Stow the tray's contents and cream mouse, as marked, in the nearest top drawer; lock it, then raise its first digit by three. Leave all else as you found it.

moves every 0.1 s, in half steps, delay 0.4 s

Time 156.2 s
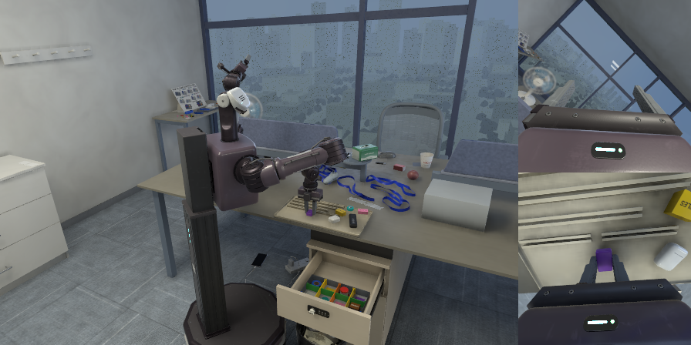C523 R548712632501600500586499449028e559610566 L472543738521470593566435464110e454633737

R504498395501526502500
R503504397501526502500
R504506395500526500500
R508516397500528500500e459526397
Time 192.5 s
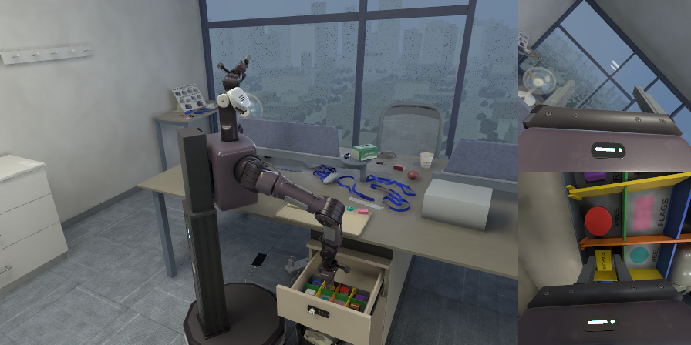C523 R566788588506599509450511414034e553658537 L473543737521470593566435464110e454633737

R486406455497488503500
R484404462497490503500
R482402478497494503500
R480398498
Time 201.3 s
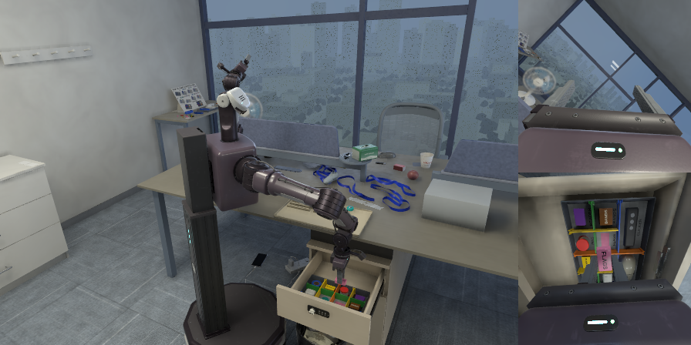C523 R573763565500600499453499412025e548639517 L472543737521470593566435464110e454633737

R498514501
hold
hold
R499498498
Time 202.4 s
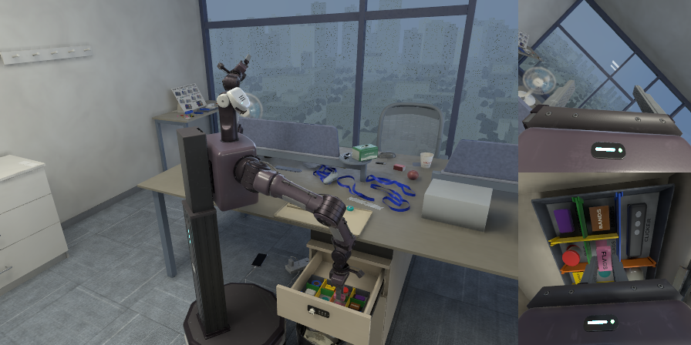C523 R572779563500600500449500414025e550650523 L473543737521470593566435464110e454633737

R500510500
R498522501
R498534501
R500542500
R500536500e505522527
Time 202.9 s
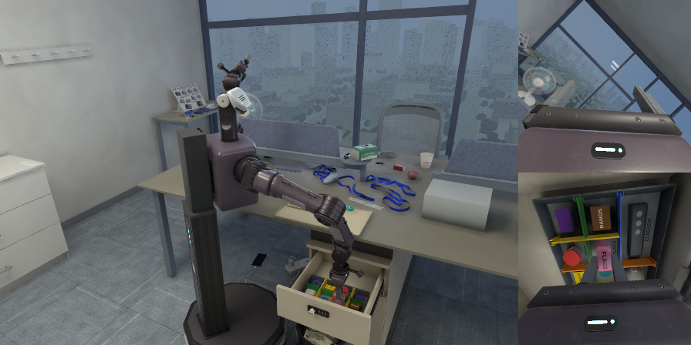C523 R572779564500600500449500414025e550650524 L473543737521470593566435464110e454633737

R500522500500500500507
R499510498
R497502500
hold
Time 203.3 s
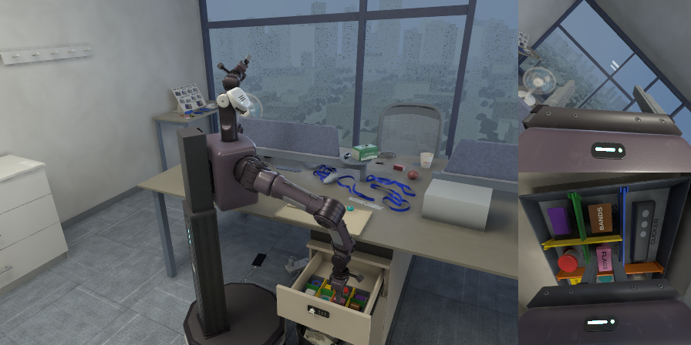C523 R572785564500600500449500414025e550655528 L473543737521470593566435464110e454633737

hold
hold
hold
hold
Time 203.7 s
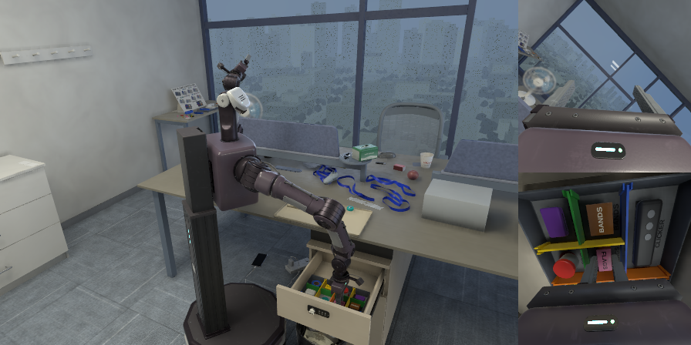C523 R572790564500600500449500414029e551656530 L472543737521470593566435464110e454633737

R499486498
R499472498
R500448500
R501426502
R499410506
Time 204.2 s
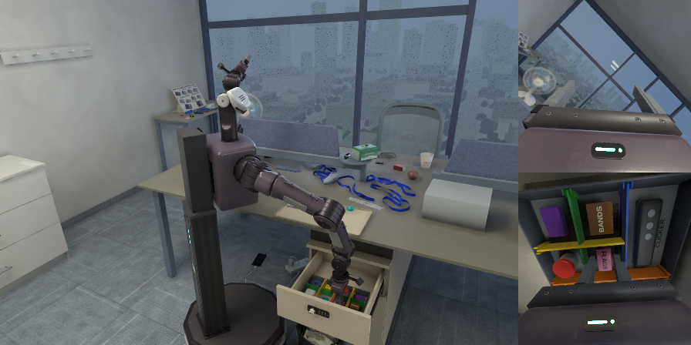C523 R572789564500600500449500414032e551656530 L473543737521470593566435464110e454633737

R497402513
R494400518e494452474
R488400523e494452477
R480400527
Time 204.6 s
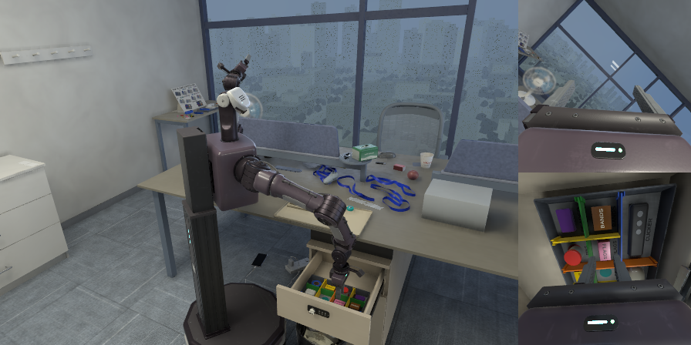C523 R572776564500600500449500414032e550649524 L473543737521470593566435464110e454633737

R473402527
R470404527
R470404527
R469404528
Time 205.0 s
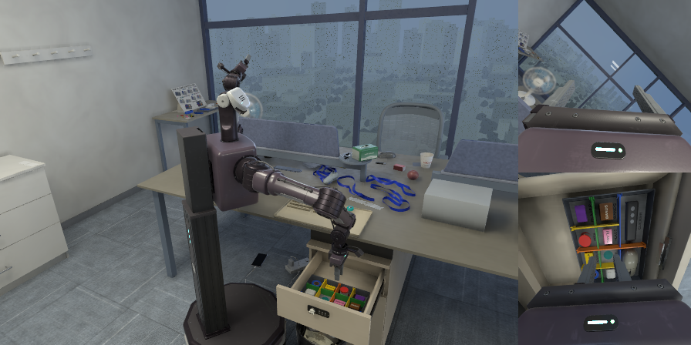C523 R570754569501600500449500414032e548638516 L473543737521470593566435464110e454633737

R470404530
R477404535e510466515
R483406542500500500518e519448529
R495414554e528434550
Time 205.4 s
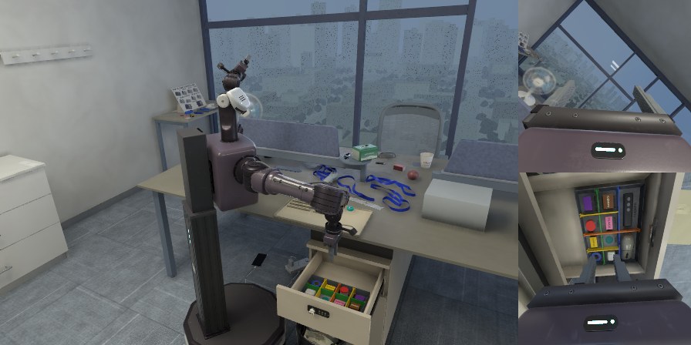C523 R565735574501600500449501414032e545632511 L472543737521470593566435464110e454633737

R509424565498500501500e534422566
R528440575e533422584
R541458581e530442587
R552474582e530470589
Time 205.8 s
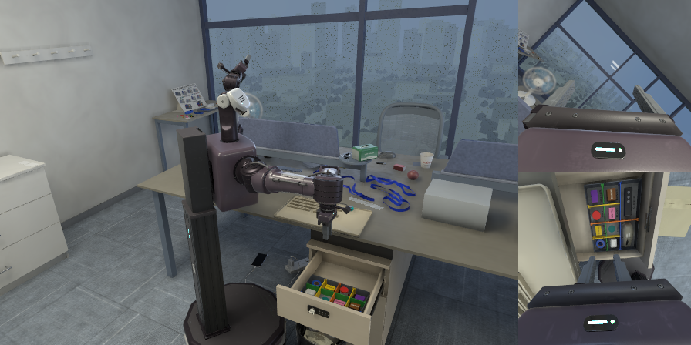C523 R560711584501600500449501414032e546624513 L473543737521470593566435464110e454633737

R559486581e527484589
R562494581
R562496581
R561496580
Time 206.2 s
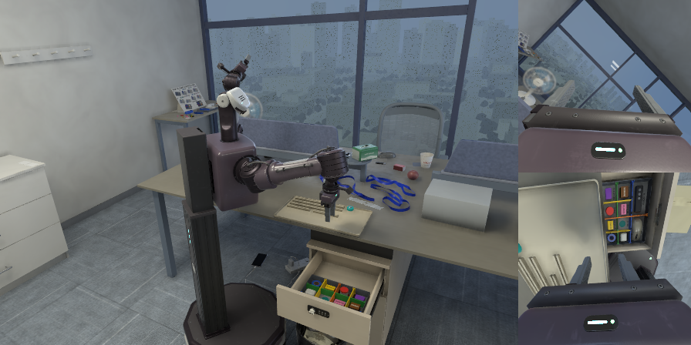C523 R567700601500600499449500414050e553608530 L472543737521470593566435464110e454633737

R562496578
R562494578
R560496575
R550502560
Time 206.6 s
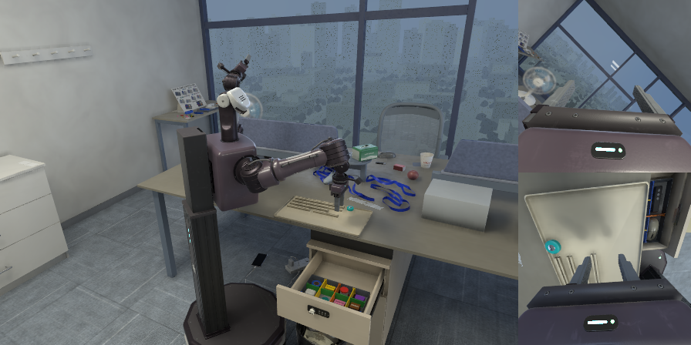C523 R581698619500600499449499414050e558606550 L473543737521470593566435464110e454633737

R537508545
R522514523
R508518506
R503512497
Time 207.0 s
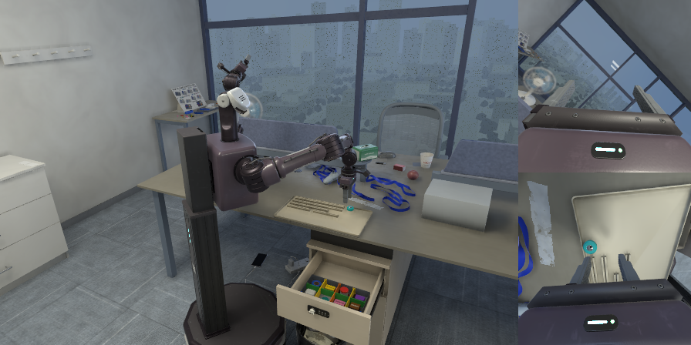C523 R594698637500600499450499414050e558609573 L472543738521470593566435464110e454633737

hold
hold
hold
hold
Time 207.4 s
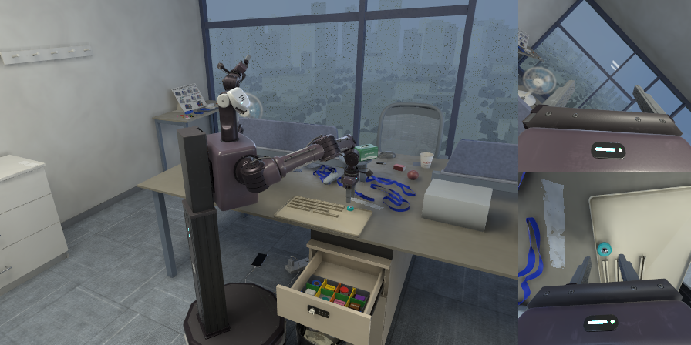C523 R598701642500600500450500414050e556613583 L472543738521470593566435464110e454633737

hold
R499500496
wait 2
R497498497
hold
R497500497500500500496
R497508497
R499520496
R499534496
R497542497
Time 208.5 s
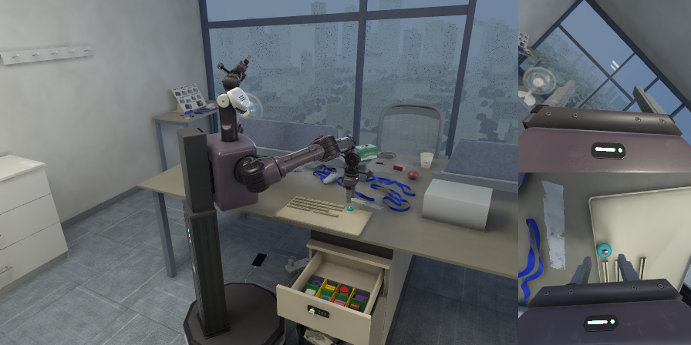C523 R599702642500600500449500414050e556613583 L472543738521470593566435464110e454633737

R499536498502500499496
R497524497e499508508
R494512492e500500500
R491502486e504502492
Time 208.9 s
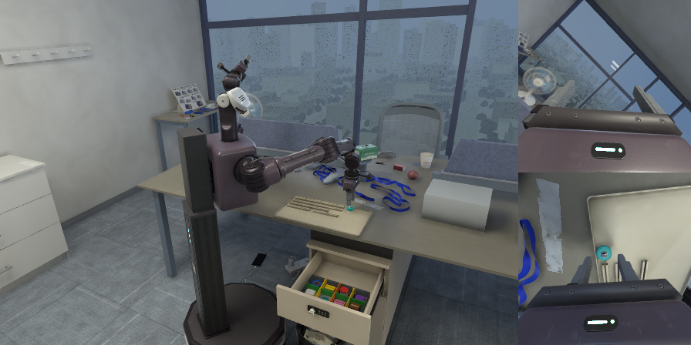C523 R599706642500600499449500414046e557616583 L472543738521470593566435464110e454633737

R489498480
R488498479
R490500482
R494502489
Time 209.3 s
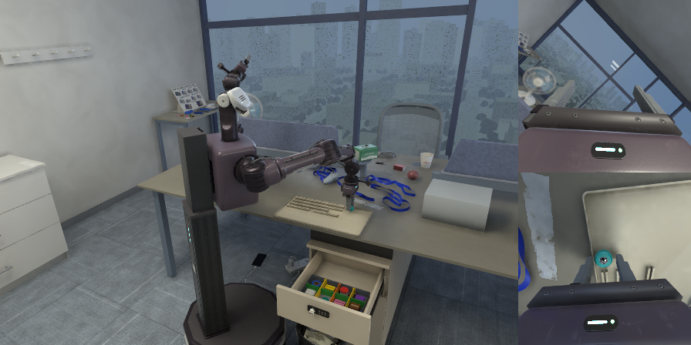C523 R598712641501600500449500414042e557617583 L472543738521470593566435464110e454633737

R499504496
R499506498
R497504500
hold
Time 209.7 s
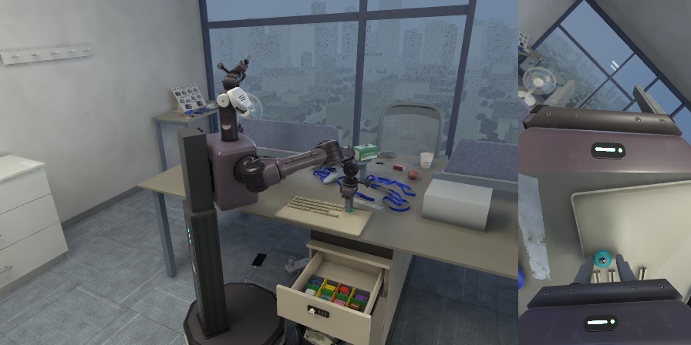C523 R596712638501600500450500414042e559617578 L472543737521470593566435464110e454633737

hold
R499498498501500502496
hold
R500500497500500500500
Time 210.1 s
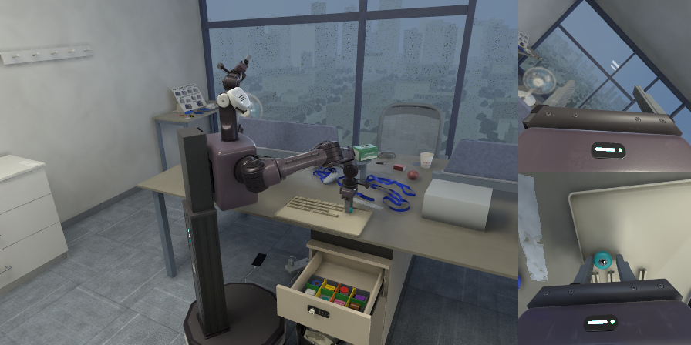C523 R596714638501600500449500414042e559617578 L472543738521470593566435464110e454633737

hold
R497498497500500500496
R497498497
R499498498500500500496
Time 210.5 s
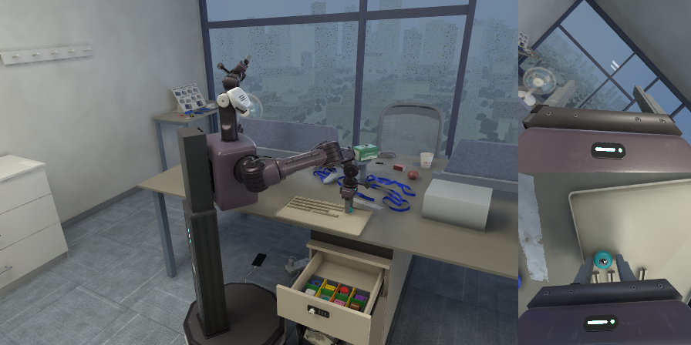C523 R596714638500600500449500414042e559618578 L472543738521470593566435464110e454633737

hold
R497500497500500500496
hold
hold
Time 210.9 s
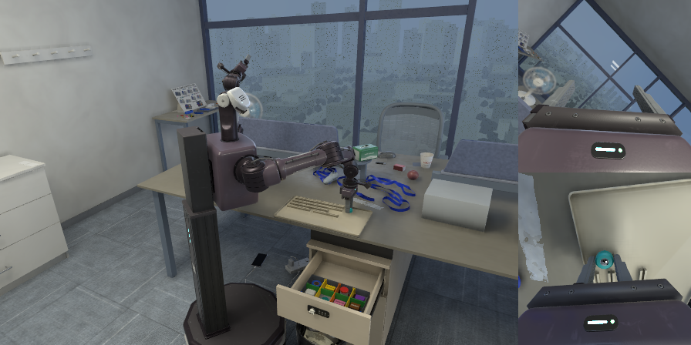C523 R596714638500600500450500414034e559618578 L472543738521470593566435464110e454633737

R499498496500500500505
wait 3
R499486498
R499470498
R497446497
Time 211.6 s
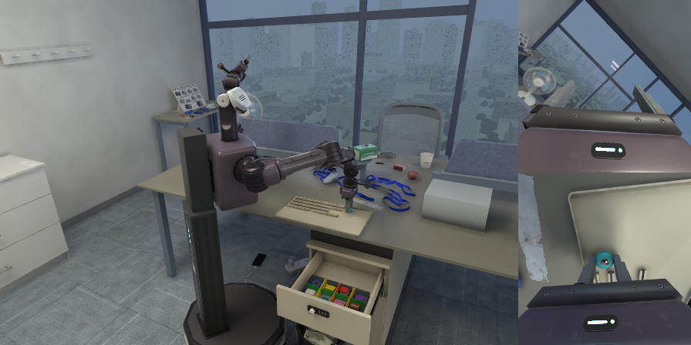C523 R596714638500600500450500414033e559618578 L472543738521470593566435464110e454633737

R492428491
R475442461
R457466429
R446486412e501480401
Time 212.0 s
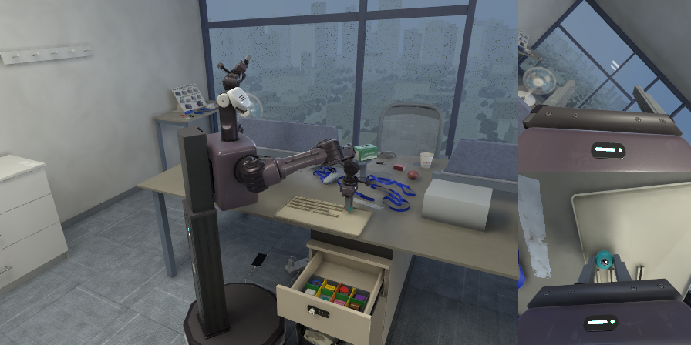C523 R596709638500600500449500414033e559616578 L472543738521470593566435464110e454633737

R442496408e495486403
R442500408e489494405
R442502411
R440502409
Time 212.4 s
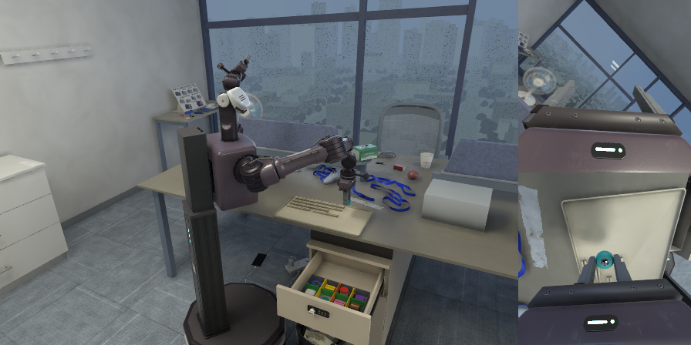C523 R590699627501600500450501414033e559608565 L472543738521470593566435464110e454633737

R442504408
R442514408
R445526411
R451544421e465528430
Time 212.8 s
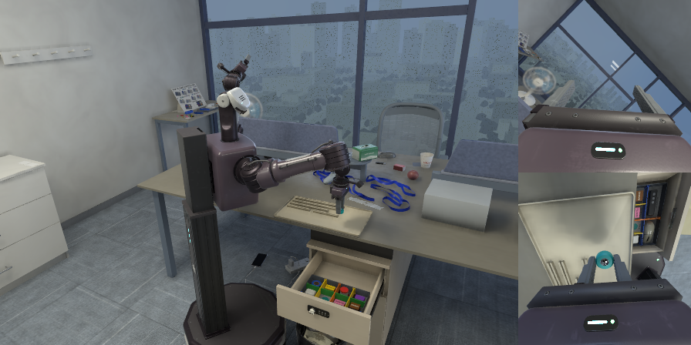C523 R577699607501600500450501414033e556607542 L472543737521470593566435464110e454633737

R457564432
R467582447
R478594464
R488600479e505554493
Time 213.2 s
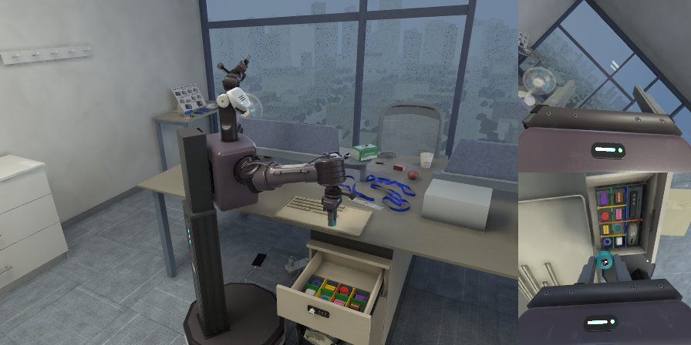C523 R565703587500600500450501414033e549611521 L472543737521470593566435464110e454633737

R493602488e510566502
R496604493e510560512
R498604494
R499602496
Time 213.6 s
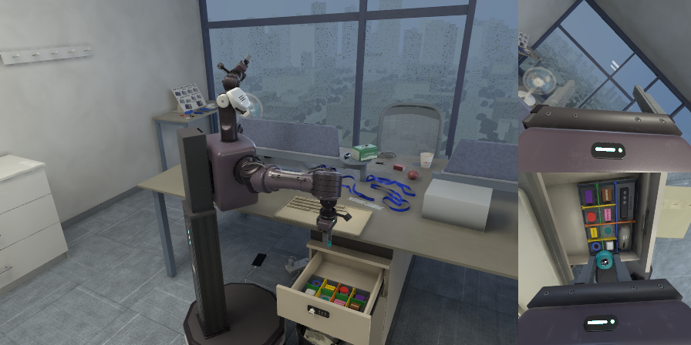C523 R559723577500600500450500414033e545620512 L472543737521470593566435464110e454633737

R498604494
R495604491e508558525
R493602488e505558525
R493590488e507544528
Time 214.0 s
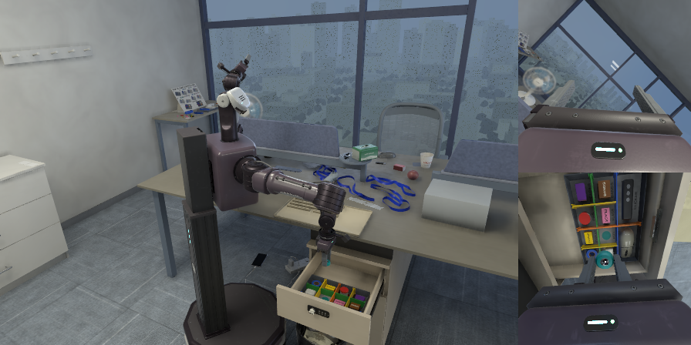C523 R558743576500600500450500414033e547633515 L473543737521470593566435464110e454633737

R495572491
R496552495
R497532500
R500514500
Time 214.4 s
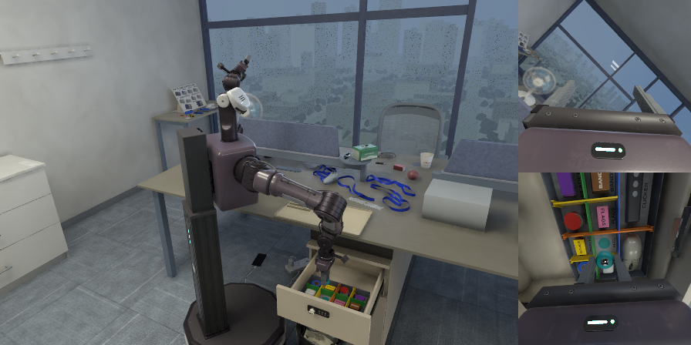C523 R557767574500600500449499414033e550645521 L473543737521470593566435464110e454633737

R500502500
hold
hold
hold
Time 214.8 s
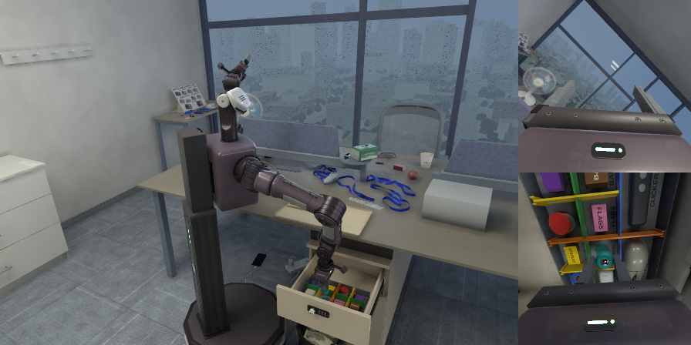C523 R557780572500600500450500414033e551651526 L473543737521470593566435464110e454633737

hold
hold
R498498501
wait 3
R500510500500502500500
R501524502
R498536501
R498542501
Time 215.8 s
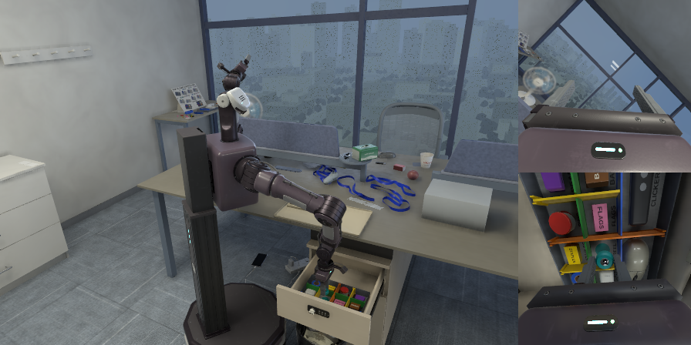C523 R557780573500600500450500414033e551652526 L472543737521470593566435464110e454633737

R499536498
R499522498500500497510
R500510500502500499504
R499502498500500500500
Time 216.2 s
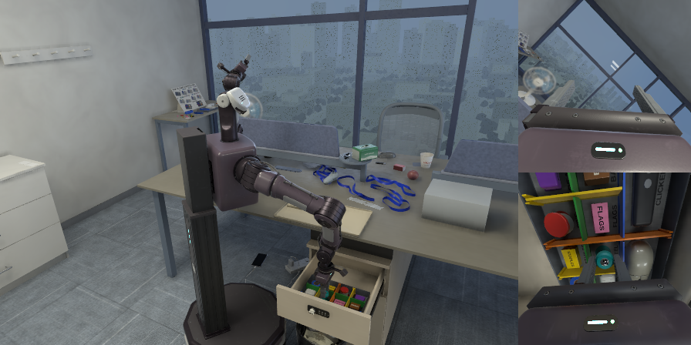C523 R557785573500600500449500414033e551655529 L472543737521470593566435464110e454633737

hold
hold
hold
hold
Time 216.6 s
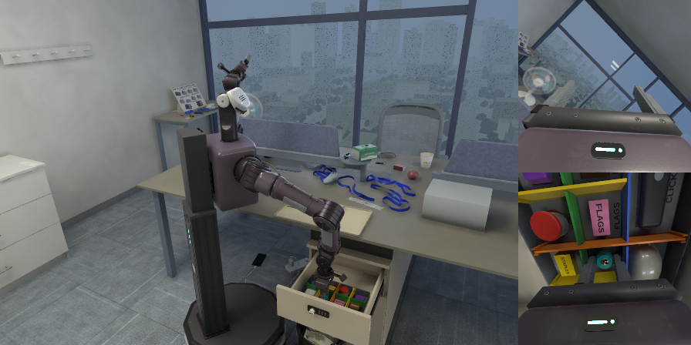C523 R557791573500600500449500414034e550659531 L472543737521470593566435464110e454633737

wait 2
R499488498
R499472498
R500446500
R500424500502500499505e502452467
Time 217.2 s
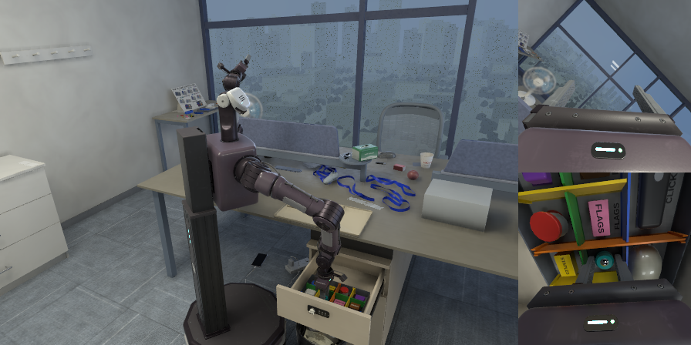C523 R557791573500600500449500414037e550659532 L472543737521470593566435464110e454633737

R499414498506500498500
R500410497511500494500
R499410496515500490500
R495412491516500492500
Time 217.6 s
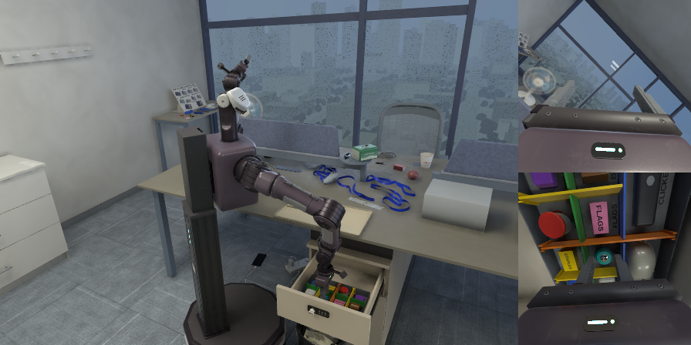C523 R557785573501600500449500414037e550655528 L473543737521470593566435464110e454633737

R488418479518500490500
R478428461521498488500
R466452440521500488500
R459476425520500489500
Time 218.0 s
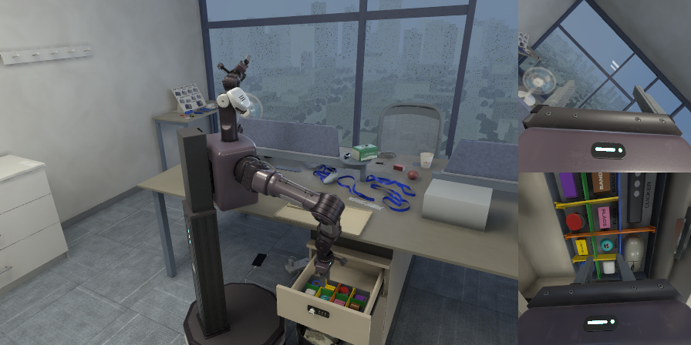C523 R557767573504600506449507414042e545643514 L473543737521470593566435464110e454633737

R454494419518500490500
R452502417515500490500e407458473
R454504416515500490500e428456485
R455504418515500490500e441458492
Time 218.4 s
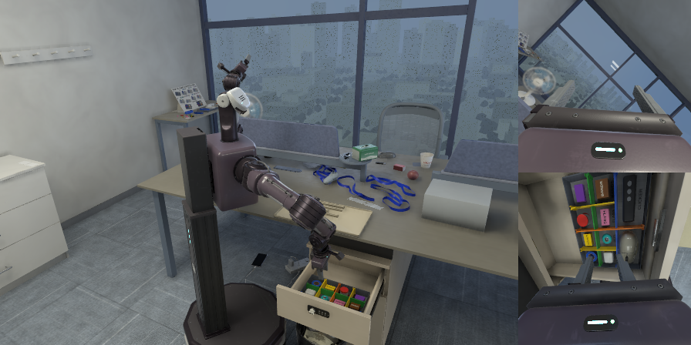C523 R553750564513597522450526417042e523634494 L472543737521470593566435464110e454633737

R454504419515500490500e462462498
R454508419515500490500e488468502
R459522425518500490500e531492506
R465542436518500490500e570530509
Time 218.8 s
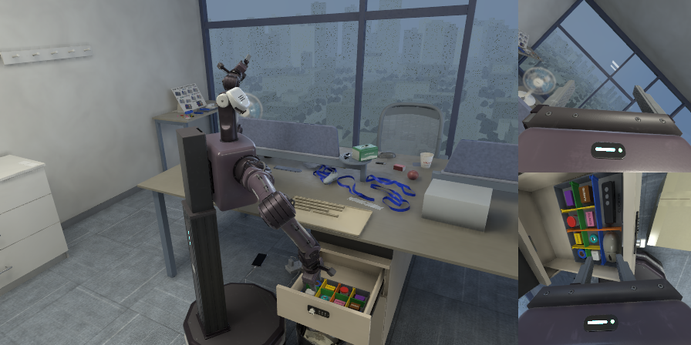C523 R544749548519593533453538421042e501625486 L472543737521470593566435464110e453633737

R481566464517500489500e601578518
R499580493517500489500
R513564523517500489500
R522536539517502489500e542584532
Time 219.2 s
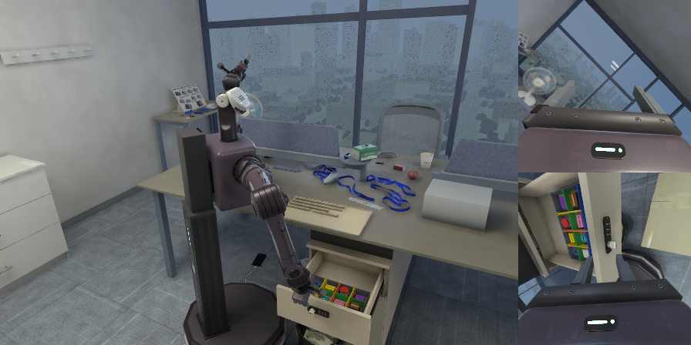C523 R533752528527585545456552427042e499619486 L472543737521470593566435464110e453633737

R523518546517502489500e514556520
R524506548515502490500e500538510
R532502551515500490500e500534510
R538502559518500488500e497540513
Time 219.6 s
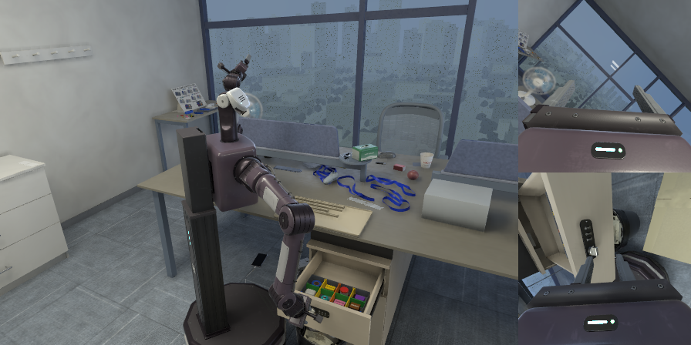C523 R532767525532576556461565434042e520640493 L473543737521470593567435464110e454633737

R549504579523500484500
R555504589526502484500
R556504593527502483500
R556504593527500483500
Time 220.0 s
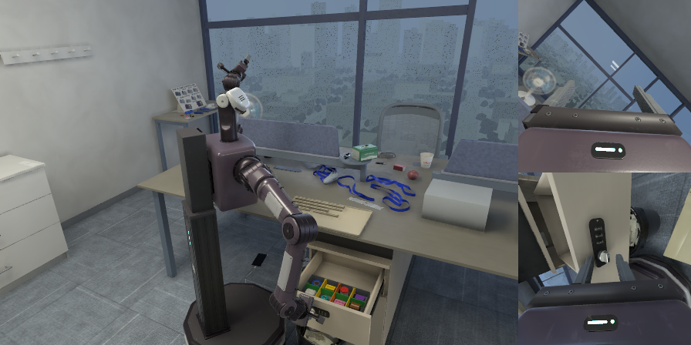C523 R537770535538566565466575443041e521650496 L472543737521470593566435464110e454633737

R555502592526500484500
R555502592526500484500
R555502592527500483500
R555500592527500483500e464584576
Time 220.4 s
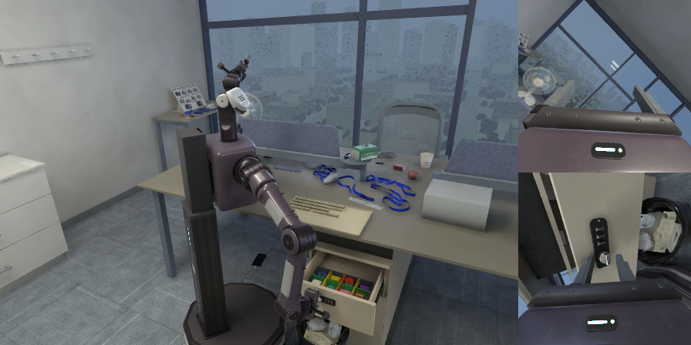C523 R546771550544550575474587457042e521665502 L473543737521470593566435464110e453633737

R549500581524500485500e456576578
R544498572521502488500e454570592
R538500562517502489500e462560604
R534500557512502493500e480538589
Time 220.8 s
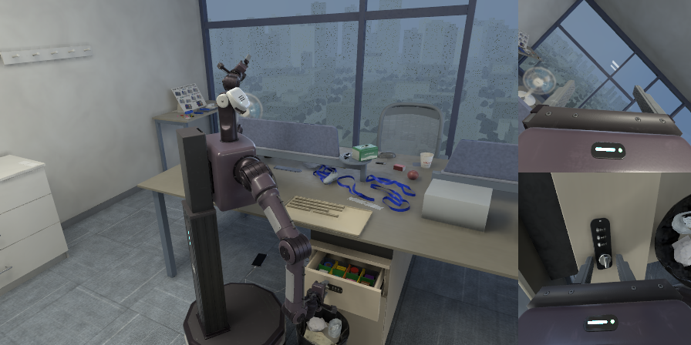C523 R558772571548527583486596477042e518682515 L473543737521470593566435464110e453633737

R533502553507500496500e500518562
R533500553e513508547
R531500550
R526498541
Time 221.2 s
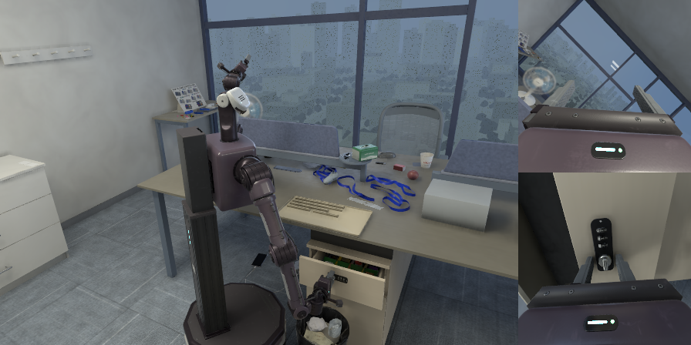C523 R569772590550504586498600497042e508698536 L472543737521470593566435464110e454633737

R520498530
R516498523
R514498520
R511498517
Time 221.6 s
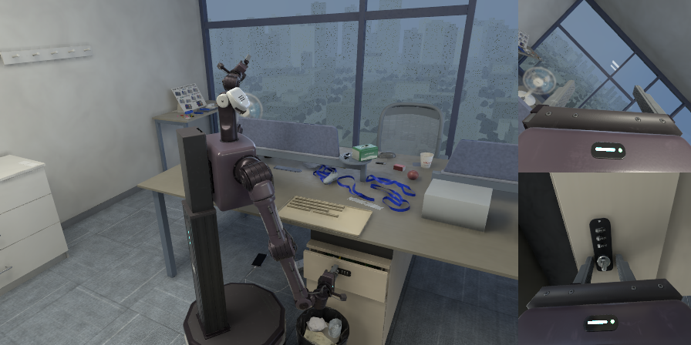C523 R576772601550500586499600500042e509700547 L472543737521470593566435464110e454633737

R507500512
R505498509
hold
hold
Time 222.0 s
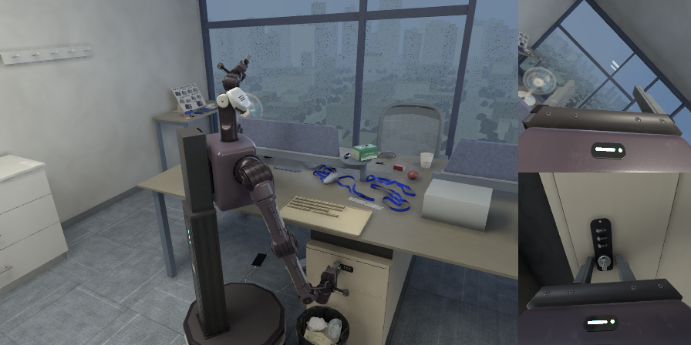C523 R580772608550500586499600500042e511700551 L472543737521470593566435464110e454633737

hold
R494498489
R486496473500500500460
R486498473500500500460
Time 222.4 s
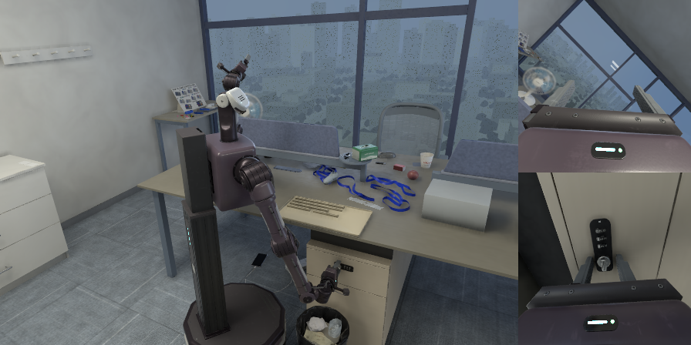C523 R580772608551500586500600500042e511700552 L472543737521470593566435464110e454633737

R493498488500500500460
R499498498500500500462
hold
hold
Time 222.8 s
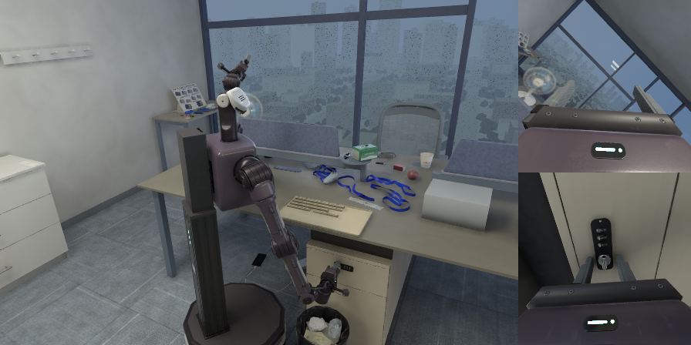C523 R579772606550500586499600500042e511700549 L473543738521470593567435464110e453633737

R499498498499500498500
R499498498492500484500
R499498498481500464500
R499498498467500444500
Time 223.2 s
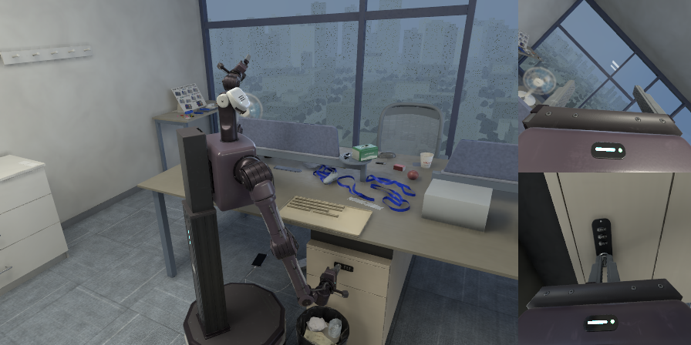C523 R578772604550500586500600500008e510700548 L472543737521470593566435464110e454633737

R499498498457500429500e500502516
R499498498452500417500e500500503
R499498498449500413500e498500501
R499498498449500413500e500500503
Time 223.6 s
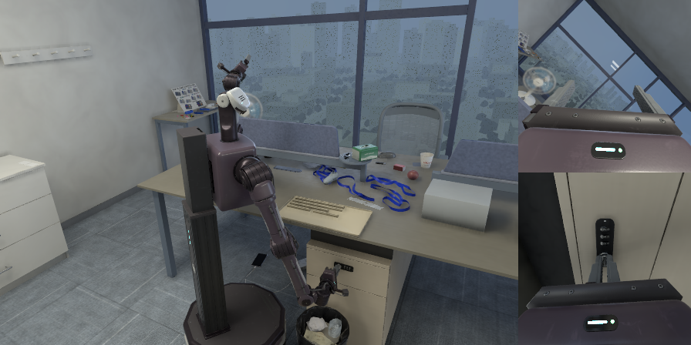C523 R578772604550500586509600495008e510701550 L473543737521470593566435464110e454633737

R499498498451500416500e500500497
R497498500459500428500
R497498500468500443500e498500501
R497498500479500463500
